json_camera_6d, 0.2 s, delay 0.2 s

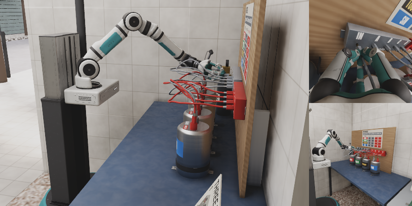R 388 -165 1697, 78 37 -49, -59 69 -42, 10, tips 0 -10 146, 11 -3 146, 9 11 146, -9 11 146, -11 -4 146. Base. Camera 635, 0 -96 -29
{"arm": {"position": [0.388, -0.165, 1.697], "rotation": [-0.182, -0.623, -0.761, -0.593, 0.687, -0.420], "gripper": 0.010, "thumb": [0.000, -0.010, 0.146], "index": [0.011, -0.003, 0.146], "middle": [0.009, 0.011, 0.146], "ring": [-0.009, 0.011, 0.146], "little": [-0.011, -0.004, 0.146]}, "base": [0.000, 0.000, 0.000]}

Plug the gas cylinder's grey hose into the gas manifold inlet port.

{"arm": {"position": [0.404, -0.164, 1.693], "rotation": [-0.185, -0.626, -0.758, -0.590, 0.687, -0.423], "gripper": 0.000, "thumb": [0.000, 0.002, 0.139], "index": [-0.006, 0.003, 0.135], "middle": [-0.002, -0.003, 0.135], "ring": [0.002, -0.003, 0.136], "little": [0.006, 0.001, 0.135]}, "base": [0.000, 0.000, 0.000]}
